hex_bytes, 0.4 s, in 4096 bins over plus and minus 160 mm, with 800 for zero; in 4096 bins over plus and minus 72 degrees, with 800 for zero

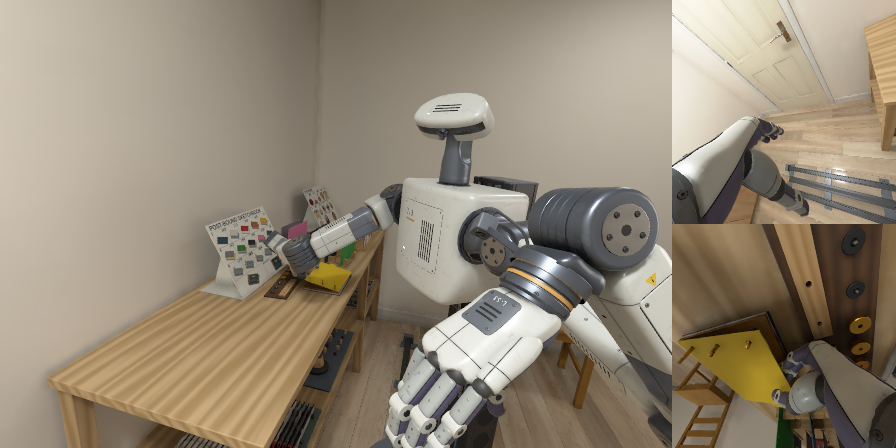R -61 543 1319, 92 17 35, -23 97 11, 14, tips 15 32 125, 23 61 125, 6 61 125, -10 40 62, -22 40 57. L 125 257 267, 0 100 0, 95 0 32, 96, tips 15 12 123, 21 -106 124, 4 -106 125, -13 -107 122, -28 -104 102. Base. Camera 590, 1 25 97, 100 -5 0

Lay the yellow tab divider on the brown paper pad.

6ED83F79A6F080E8CCDC38008008008008008008008008008017FF81A7F980280C800800800800800800000800800800800800800800800800800800800800800800800800800
